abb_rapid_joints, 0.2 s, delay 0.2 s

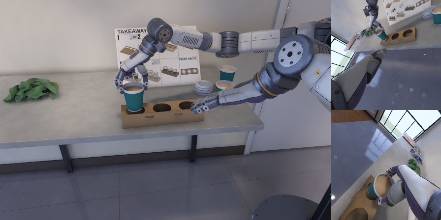R joints 74 29 -56 67 55 -72 17, 742 -199 904, 0 0 -100, 98 22 0, 70, tips 16 6 125, 24 90 125, 6 90 125, -10 43 56, -22 42 51. L joints 89 53 -77 126 77 -69 34, 466 107 953, 0 0 -100, -75 66 0, 31, tips 56 -104 75, 27 -144 96, 5 -156 100, -18 -144 98, -40 -123 85. Torso joints 585. Base. Camera 640 563 1279, -2 -85 -52, -100 2 0
T_ROB_R: MoveAbsJ [74.0,28.8,-55.7,66.5,55.2,-71.9,17.2], vmax, fine, tool0;
T_ROB_R: g_MoveTo 69.7;
T_ROB_R: Set_thumb [15.6,5.5,124.6];
T_ROB_R: Set_index [24.2,90.3,125.4];
T_ROB_R: Set_middle [6.3,90.1,124.9];
T_ROB_R: Set_ring [-10.0,43.2,55.7];
T_ROB_R: Set_little [-21.8,41.5,51.4];
T_ROB_L: MoveAbsJ [89.3,52.8,-76.7,126.1,77.0,-69.2,34.2], vmax, fine, tool0;
T_ROB_L: g_MoveTo 31.1;
T_ROB_L: Set_thumb [56.0,-103.6,74.7];
T_ROB_L: Set_index [26.9,-143.7,96.2];
T_ROB_L: Set_middle [4.8,-155.7,99.6];
T_ROB_L: Set_ring [-17.6,-144.5,97.9];
T_ROB_L: Set_little [-39.8,-123.1,85.3];
Set_torso [585.0];
Set_base [0.0,0.0,0.0];

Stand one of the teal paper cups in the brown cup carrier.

T_ROB_R: MoveAbsJ [70.6,29.1,-56.0,66.9,53.7,-68.9,17.5], vmax, fine, tool0;
T_ROB_R: g_MoveTo 55.0;
T_ROB_R: Set_thumb [16.4,20.0,124.4];
T_ROB_R: Set_index [23.5,82.7,125.7];
T_ROB_R: Set_middle [6.3,82.4,124.2];
T_ROB_R: Set_ring [-10.1,43.5,55.4];
T_ROB_R: Set_little [-21.1,40.6,52.1];
T_ROB_L: MoveAbsJ [89.3,52.9,-76.7,126.2,77.0,-69.2,34.2], vmax, fine, tool0;
T_ROB_L: g_MoveTo 30.5;
T_ROB_L: Set_thumb [55.2,-103.7,74.7];
T_ROB_L: Set_index [27.0,-143.7,96.3];
T_ROB_L: Set_middle [4.7,-155.8,99.6];
T_ROB_L: Set_little [-39.9,-123.2,85.5];
Set_base [0.0,-0.1,0.0];
